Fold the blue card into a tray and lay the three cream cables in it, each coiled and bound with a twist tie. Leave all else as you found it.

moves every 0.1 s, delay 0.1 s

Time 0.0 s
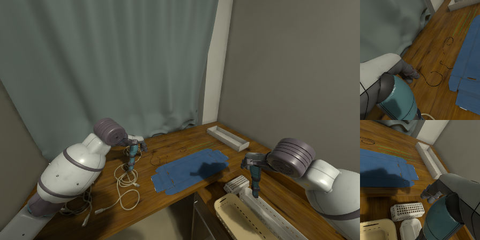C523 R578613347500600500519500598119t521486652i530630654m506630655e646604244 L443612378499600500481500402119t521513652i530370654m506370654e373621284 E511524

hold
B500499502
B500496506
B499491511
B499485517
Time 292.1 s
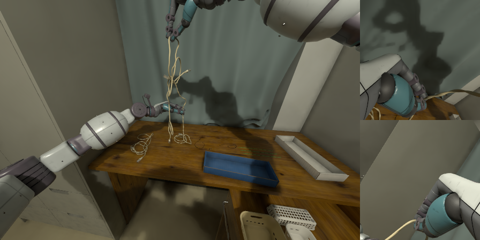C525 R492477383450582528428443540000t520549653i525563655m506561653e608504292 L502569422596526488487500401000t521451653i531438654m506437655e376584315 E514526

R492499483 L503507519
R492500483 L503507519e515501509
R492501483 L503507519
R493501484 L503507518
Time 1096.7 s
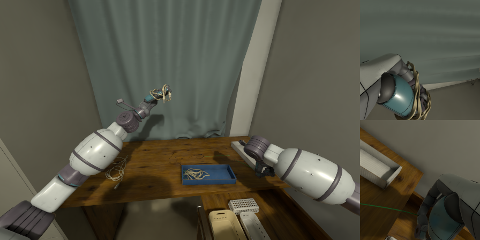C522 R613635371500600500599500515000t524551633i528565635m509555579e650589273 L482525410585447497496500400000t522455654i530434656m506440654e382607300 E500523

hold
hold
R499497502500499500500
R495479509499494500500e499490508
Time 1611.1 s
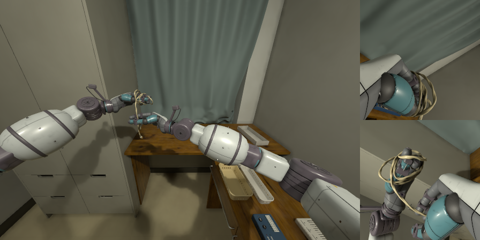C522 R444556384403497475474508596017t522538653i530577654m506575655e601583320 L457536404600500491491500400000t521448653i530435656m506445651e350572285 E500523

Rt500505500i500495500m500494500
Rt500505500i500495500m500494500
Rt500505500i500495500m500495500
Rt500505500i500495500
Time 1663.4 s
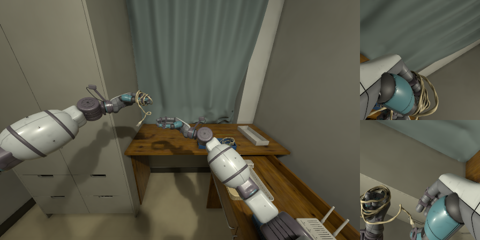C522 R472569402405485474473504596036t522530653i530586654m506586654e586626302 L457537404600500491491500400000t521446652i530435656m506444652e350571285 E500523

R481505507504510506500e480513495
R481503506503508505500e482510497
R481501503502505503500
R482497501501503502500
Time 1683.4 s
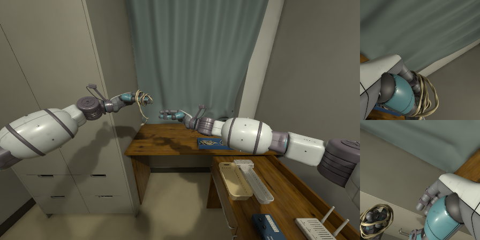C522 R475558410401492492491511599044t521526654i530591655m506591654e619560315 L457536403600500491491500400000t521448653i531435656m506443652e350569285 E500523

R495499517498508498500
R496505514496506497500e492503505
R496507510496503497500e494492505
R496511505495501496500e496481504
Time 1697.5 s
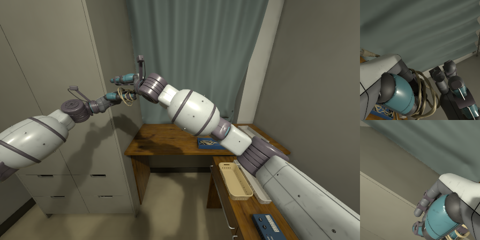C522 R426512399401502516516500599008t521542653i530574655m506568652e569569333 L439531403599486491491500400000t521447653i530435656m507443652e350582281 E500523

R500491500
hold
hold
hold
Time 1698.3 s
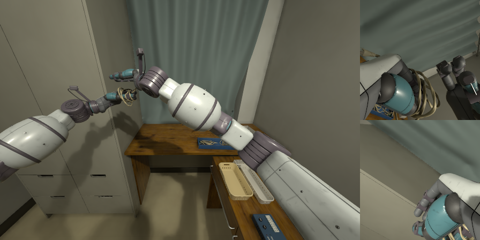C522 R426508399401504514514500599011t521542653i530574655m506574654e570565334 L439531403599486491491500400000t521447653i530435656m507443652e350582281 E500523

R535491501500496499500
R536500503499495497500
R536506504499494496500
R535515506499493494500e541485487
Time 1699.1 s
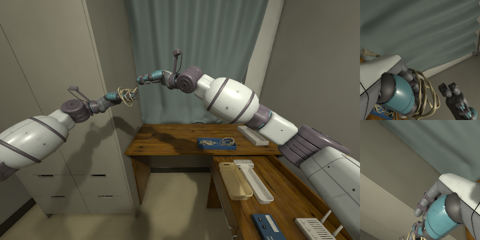C522 R454511402401513499499501600011t521542653i530574655m506574654e599556326 L439532404599486491491500400000t521447653i530435656m507443652e350582281 E500523

R504540514497486495500
R502544515496486494500
R502543514497486495500
R502543513497486495500
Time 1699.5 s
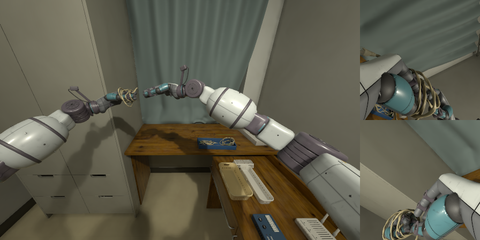C522 R458528406404520480480507598011t521542653i530574655m506574654e598563326 L439532404599487491491500400000t521447653i530435656m507443652e350582281 E500523

R502541512497487495500
R501524507498492497500
R500510502
hold
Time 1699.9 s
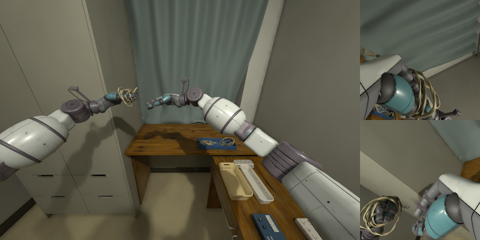C522 R459545411411524461463513592011t521542653i530574655m506574654e589573328 L439532404599486491491500400000t521447653i530435656m507443652e350582281 E500523

hold
hold
hold
R500500502
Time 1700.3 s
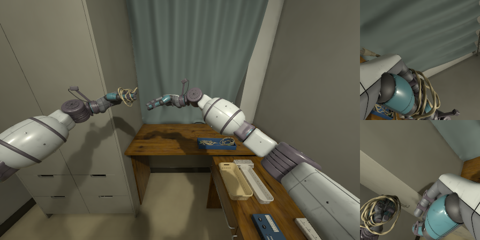C522 R459546411412525460462514592011t521542653i530574655m506574654e589573328 L439532404599486491491500400000t521447653i530435656m507443652e350582281 E500523

R500500502
hold
hold
hold
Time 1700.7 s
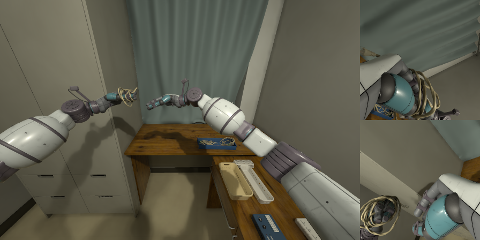C522 R459546411412525460462514592011t521542653i530574655m506574654e588573328 L439532404599486491491500400000t521447653i530435656m507443652e350582281 E500523

B501500500
B503499500
B505499499
B507498499
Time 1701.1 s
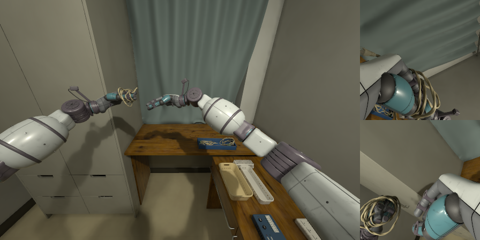C522 R459546411412525460463514592011t521542653i530574655m506574654e588573328 L439532404599486491491500400000t521447653i530435656m507443652e350582281 E500523

B508498499
B509498499
B510498498
B510497498
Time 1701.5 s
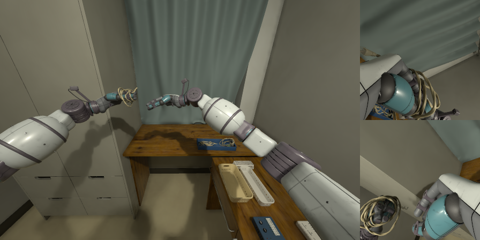C522 R459546411412525460463514592011t521542653i530574655m506574654e588573328 L439532404599486491491500400000t521447653i530435656m507443652e350582280 E500523

B509497499
Lt503478491i499521491m500503498 B508498499
Lt502485495i499516494m500501500 B507499499
Lt503488496i501514495m499500500 B505499499
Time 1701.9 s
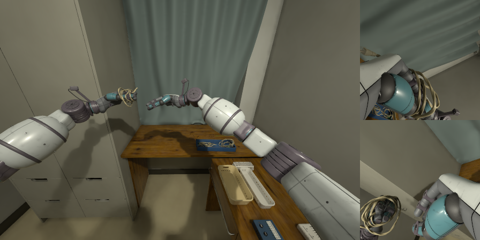C522 R459546411412525460463514592011t521542653i530574655m506574654e588573328 L439532404599487491491500400000t519447652i526434656m506443652e350582280 E500523

Lm500501500 B503499500
hold
hold
hold
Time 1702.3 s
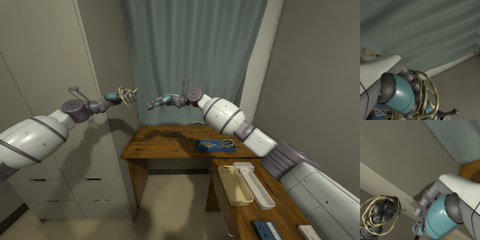C522 R459546411412525460462514592011t521542653i530574655m506574654e588573328 L439532404599486491491500400000t522447653i531435656m506443653e350582281 E500523

B501500500
hold
B502500500
B503499500
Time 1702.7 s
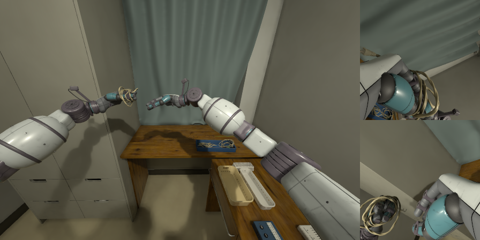C522 R459546411412525460463514592011t521542653i530574655m506574654e588573328 L439532404599486491491500400000t522447653i531435656m506443653e350582281 E500523

hold
B503499499
B503499499
B504499499
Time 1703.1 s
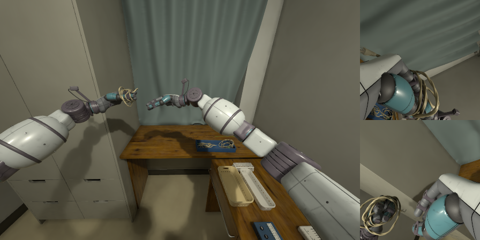C522 R459546411412525460463514592011t521542653i530574655m506574654e588573328 L439532404599486491491500400000t522447653i531435656m506443653e350582281 E500523

B504499500
B504499500
B504499500
B504499499
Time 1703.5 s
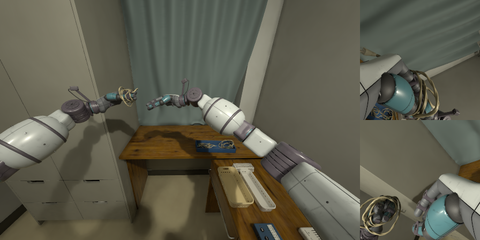C522 R459546411412525460463514592011t521542653i530574655m506574654e588573328 L439532404599486491491500400000t522447653i531435656m506443653e350582281 E500523

B504499499
B505499499
B505499499
B505499499
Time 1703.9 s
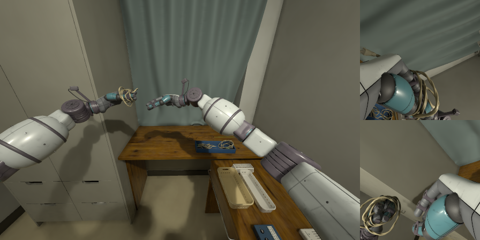C522 R459546411412525460463514592011t521542653i530574655m506574654e588573328 L439532404599486491491500400000t522447653i531435656m506443653e350582281 E500523

B505499500
B506499500
B506498499
B505498499
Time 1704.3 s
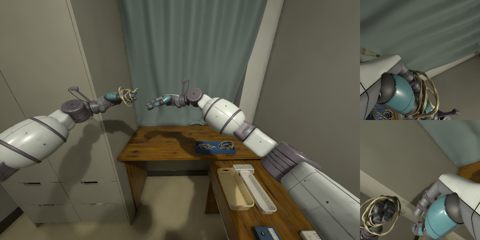C522 R459546411412525460463514592011t521542653i530574655m506574654e588573328 L439532404599486491491500400000t522447653i531435656m506443653e350582281 E500523

B505499499
B506499499
B506499499
B505499500
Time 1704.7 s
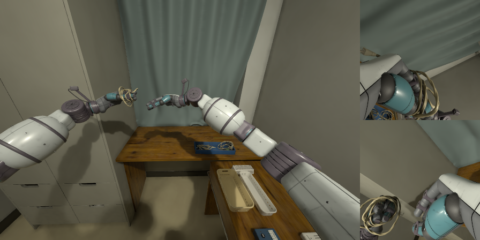C522 R459546411412525460463514592011t521542653i530574655m506574654e588573328 L439532404599486491491500400000t522447653i531435656m506443653e350582281 E500523

B505499500
B505498499
B505498499
B505499499
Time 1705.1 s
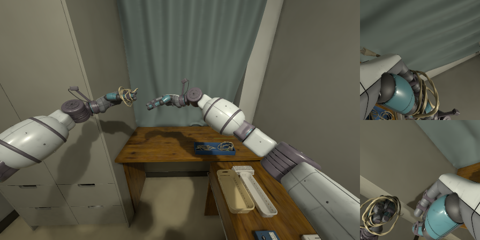C522 R459546411412525460463514592011t521542653i530574655m506574654e588573328 L439532404599486491491500400000t522447653i531435656m506443653e350582281 E500523

B505499499
B505499499
B504499500
B504499500
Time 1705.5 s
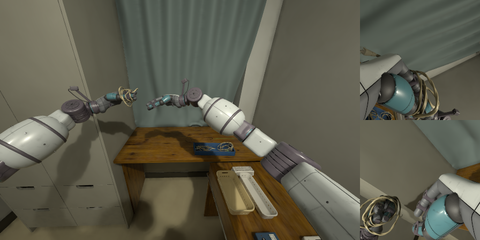C522 R459546411412525460463514592011t521542653i530574655m506574654e588573328 L439532404599486491491500400000t522447653i531435656m506443653e350582281 E500523

B504499500
B504499499
B503499499
B503499500
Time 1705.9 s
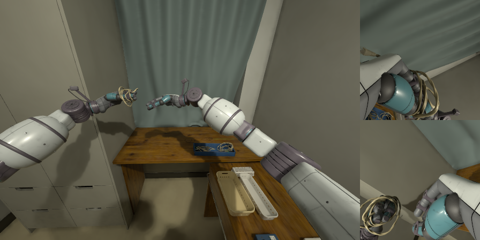C522 R459546411412525460463514592011t521542653i530574655m506574654e588573328 L439532404599486491491500400000t522447653i531435656m506443653e350582281 E500523

B503499500
hold
B502500499
hold
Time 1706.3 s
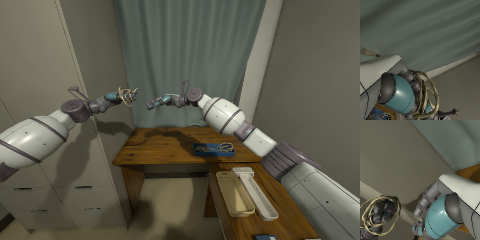C522 R459546411412525460463514592011t521542653i530574655m506574654e588573328 L439532404599486491491500400000t522447653i531435656m506443653e350582281 E500523

hold
B501500500
hold
hold
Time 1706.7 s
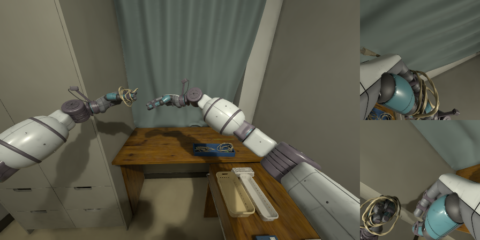C522 R459546411412525460463514592011t521542653i530574655m506574654e588573328 L439532404599486491491500400000t522447653i531435656m506443653e350582281 E500523

B502499500
B504499500
B506498499
B507498499
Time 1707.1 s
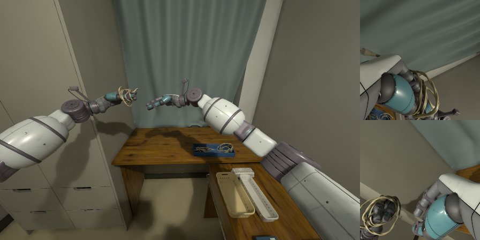C522 R459546411412525460463513592011t521542653i530574655m506574654e588573328 L439532404599486491491500400000t522447653i531435656m506443653e350582281 E500523

B509498499
B510498499
B510498499
B509497499
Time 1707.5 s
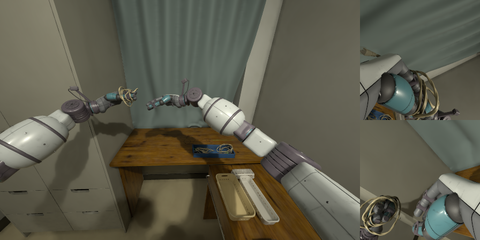C522 R459546411412525460463514592011t521542653i530574655m506574654e588573328 L439532404599486491491500400000t522447653i531435656m506443653e350582281 E500523

B508498499
B507498499
B506499499
hold
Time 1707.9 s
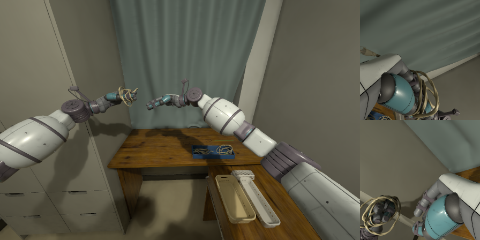C522 R459546411412525460463514592011t521542653i530574655m506574654e588573328 L439532404599486491491500400000t522447653i531435656m506443653e350582281 E500523

B502500500
hold
hold
hold
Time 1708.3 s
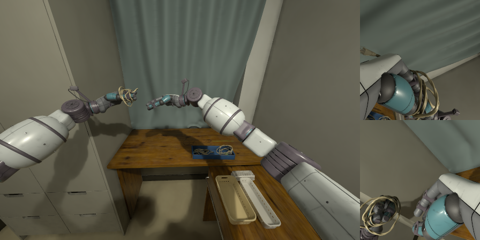C522 R459546411412525460462514592011t521542653i530574655m506574654e589573328 L439532404599486491491500400000t522447653i531435656m506443653e350582281 E500523

B501499499
B502499499
B502499500
B503499500
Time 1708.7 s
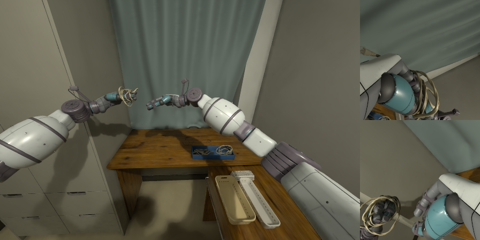C522 R459546411412525460463514592011t521542653i530574655m506574654e588573328 L439532404599486491491500400000t522447653i531435656m506443653e350582281 E500523

hold
B503500499
B503500499
B504499500
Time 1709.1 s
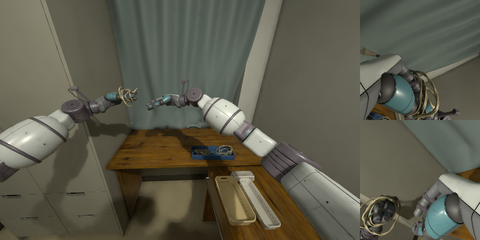C522 R459546411412525460463514592011t521542653i530574655m506574654e588573328 L439532404599486491491500400000t522447653i531435656m506443653e350582281 E500523

B504499500
B504499500
B504499499
B505498499
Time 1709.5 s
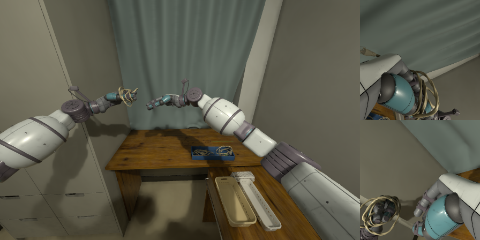C522 R459546411412525460463514592011t521542653i530574655m506574654e588573328 L439532404599486491491500400000t522447653i531435656m506443653e350582281 E500523

B505499499
B505499499
B505499499
B505498500
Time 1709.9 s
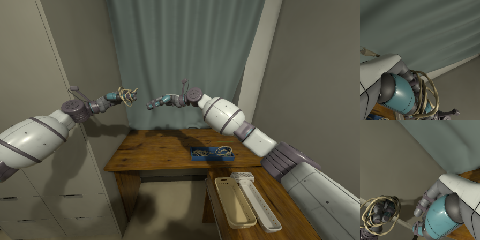C522 R459546411412525460463514592011t521542653i530574655m506574654e588573328 L439532404599486491491500400000t522447653i531435656m506443653e350582281 E500523

B505499500
B506499499
B506499499
B506498499
